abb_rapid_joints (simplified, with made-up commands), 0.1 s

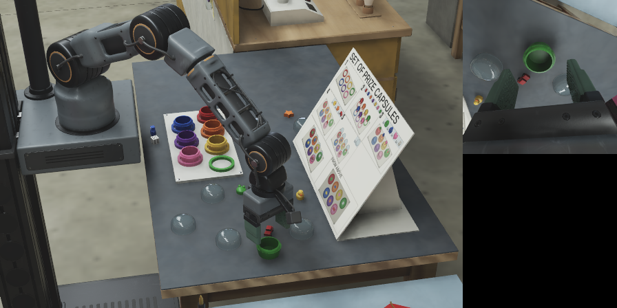R joints 49 56 74 0 49 12, 431 -421 63, 0 0 -100, -87 -49 0, 72. Torso joints 583. Base. Camera 171 -1670 1084, 12 83 -55, 99 -16 -2
MoveAbsJ [48.5,56.4,74.0,0.0,49.2,11.8], v10, fine, tool0;
g_MoveTo 72.2;
Set_torso [582.7];
Set_base [0.0,0.0,0.0];

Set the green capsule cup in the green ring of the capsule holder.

MoveAbsJ [48.4,59.6,72.9,0.0,47.2,11.9], v150, fine, tool0;
Set_base [0.1,0.0,0.0];
